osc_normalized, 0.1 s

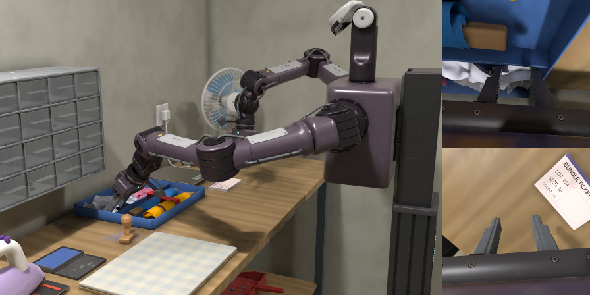R 463 -140 925, 0 18 -98, 74 -67 -12, 43. L 733 231 861, 61 -3 -79, 5 100 0, 39. Base. Camera -156 1450 1405, 39 -89 -24, -92 -40 -1

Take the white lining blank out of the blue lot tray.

[0.000, 0.000, 0.000, 0.000, 0.000, 0.000, 0.22, 0.010, 0.000, -0.010, 0.000, 0.000, 0.000, 0.29, 0.000, 0.000, 0.000]
